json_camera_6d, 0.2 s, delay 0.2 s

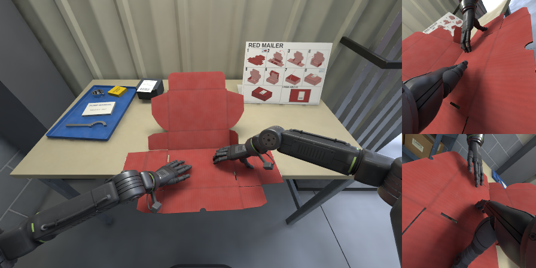R 124 125 648, -1 66 75, -99 -13 10, 81, tips 13 -32 88, 18 111 90, 4 112 89, -10 111 88, -26 105 70. L -95 185 604, 13 61 79, -62 67 -41, 22, tips 47 -87 62, 23 -122 80, 7 -121 93, -15 -122 81, -33 -105 70. Base. Head 0 47. Camera 1336, 0 -68 -73
{"right": {"position": [0.124, 0.125, 0.648], "rotation": [-0.161, 0.737, -0.656, -0.987, -0.126, 0.101], "gripper": 0.081, "thumb": [0.013, -0.032, 0.088], "index": [0.018, 0.111, 0.090], "middle": [0.004, 0.112, 0.089], "ring": [-0.010, 0.111, 0.088], "little": [-0.026, 0.105, 0.070]}, "left": {"position": [-0.095, 0.185, 0.604], "rotation": [0.774, 0.434, -0.460, -0.620, 0.666, -0.414], "gripper": 0.022, "thumb": [0.047, -0.087, 0.062], "index": [0.023, -0.122, 0.080], "middle": [0.007, -0.121, 0.093], "ring": [-0.015, -0.122, 0.081], "little": [-0.033, -0.105, 0.070]}, "base": [0.000, 0.000, 0.000], "head": [0.001, 0.822]}

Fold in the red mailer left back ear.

{"right": {"position": [0.124, 0.131, 0.653], "rotation": [-0.163, 0.732, -0.662, -0.987, -0.118, 0.112], "gripper": 0.081, "thumb": [0.013, -0.031, 0.089], "index": [0.018, 0.109, 0.090], "middle": [0.003, 0.108, 0.094], "ring": [-0.010, 0.111, 0.088], "little": [-0.026, 0.105, 0.070]}, "left": {"position": [-0.214, 0.146, 0.583], "rotation": [0.668, 0.415, -0.618, -0.729, 0.531, -0.431], "gripper": 0.015, "thumb": [0.047, -0.087, 0.063], "index": [0.023, -0.122, 0.080], "middle": [0.003, -0.111, 0.100], "ring": [-0.015, -0.122, 0.082], "little": [-0.034, -0.105, 0.070]}, "base": [0.000, 0.000, 0.000], "head": [-0.001, 0.822]}
